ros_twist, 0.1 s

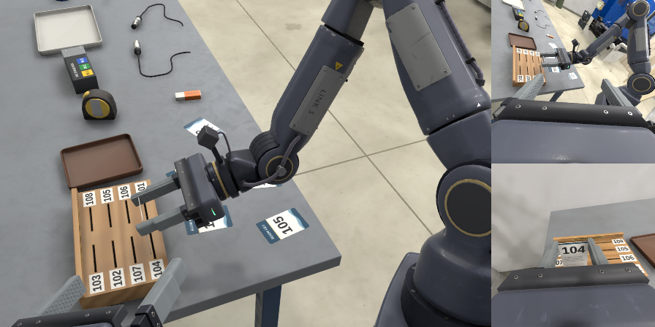R 542 -188 124, 83 47 -29, 49 -87 0, 53. L 446 42 303, -4 -94 -33, -91 -10 41, 110. Camera 270 283 719, 16 -71 -68, -97 -23 1

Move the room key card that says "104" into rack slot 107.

right_twist: {linear: {x: 0.061, y: 0.036, z: 0.002}, angular: {x: 0.02, y: -0.06, z: 0.00}}
right_gripper: {position: 0.048}
left_twist: {linear: {x: 0.000, y: 0.000, z: 0.000}, angular: {x: 0.00, y: 0.00, z: 0.00}}
left_gripper: {position: 0.110}
